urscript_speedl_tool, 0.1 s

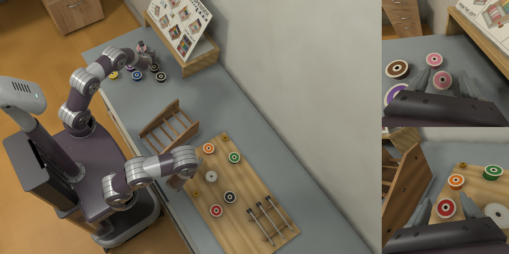R 48 1475 549, 36 57 73, 90 0 -44, 69. L -208 1473 1168, -4 58 81, 100 0 5, 69. Base. Camera 1548, 2 90 43, 100 -2 0

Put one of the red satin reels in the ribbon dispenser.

speedl(in_tool([-0.096, -0.015, 0.055, 0.00, 0.00, 0.00]), a=5) # right
rq_move(69) # right
speedl(in_tool([-0.059, -0.002, 0.051, 0.00, 0.00, 0.00]), a=5) # left
rq_move(69) # left
set_base([0.000, 0.000, 0.00])
